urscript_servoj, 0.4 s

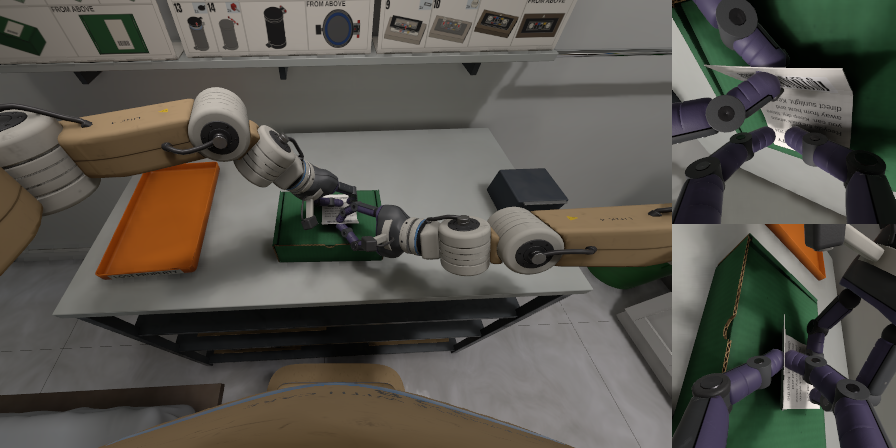R joints 72 38 -105 120 -1 -34 106, 413 -14 881, 51 72 -47, 66 2 75, 0, tips 0 -6 145, 0 6 146. L joints 84 15 -89 89 -52 -17 63, 478 -16 871, 32 -50 -80, 14 86 -49, 7, tips 0 9 143, 0 -15 146. Torso joints 452. Base. Head 0 54. Camera 99 -1 1312, 59 0 -81, 0 -100 0
servoj([1.2536, 0.6641, -1.8284, 2.0999, -0.0135, -0.5929, 1.8561]) # right
rq_move(255) # right
set_thumb([0.000, -0.006, 0.145]) # right
set_index([0.000, 0.006, 0.146]) # right
servoj([1.4588, 0.2646, -1.5452, 1.5597, -0.9121, -0.2899, 1.1008]) # left
rq_move(241) # left
set_thumb([0.000, 0.009, 0.143]) # left
set_index([0.000, -0.015, 0.146]) # left
set_torso([0.452])
set_base([0.000, 0.000, 0.0000])
set_head([-0.0010, 0.9408])

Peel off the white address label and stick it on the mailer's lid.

servoj([1.2686, 0.6709, -1.8235, 2.1030, -0.0368, -0.5720, 1.8699]) # right
rq_move(249) # right
set_thumb([0.000, -0.011, 0.145]) # right
set_index([0.000, 0.011, 0.146]) # right
servoj([1.4451, 0.2627, -1.5534, 1.5573, -0.9084, -0.2902, 1.0956]) # left
rq_move(203) # left
set_thumb([0.000, 0.028, 0.150]) # left
set_index([0.000, -0.014, 0.146]) # left
set_base([0.000, 0.000, 0.0005])
set_head([0.0019, 0.9406])
